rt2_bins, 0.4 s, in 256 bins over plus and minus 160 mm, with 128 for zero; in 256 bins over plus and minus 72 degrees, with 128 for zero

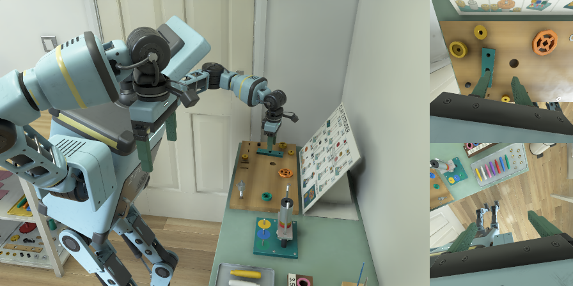R 328 -281 509, 0 0 -100, 0 -100 0, 110. L 454 472 94, -1 -1 -100, -9 -100 1, 45. Base. Camera 633 -846 904, -27 81 -52, 95 30 -2

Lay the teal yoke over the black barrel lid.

0 128 128 128 128 128 128 0 121 154 103 128 127 135 150 128 128 128
